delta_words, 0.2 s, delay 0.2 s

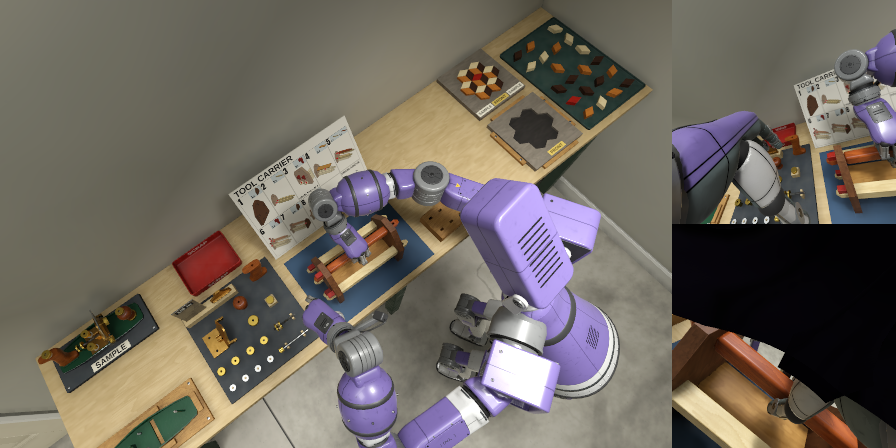R -30 1213 387, 0 100 0, 68 0 -74, 19, tips 19 32 125, 23 66 125, 2 64 122, -10 40 66. L -102 1026 176, -3 98 21, 82 15 -56, 60, tips 15 4 124, 15 -98 125, 6 -43 74, -10 -40 66. Base. Camera 1349, -7 93 36, 100 8 0

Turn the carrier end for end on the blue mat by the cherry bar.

R up 49 tipaway 0 open 7t500495500i500505500m500505500r500500499 L right 0t500500500m500500500r500500500 B500500500
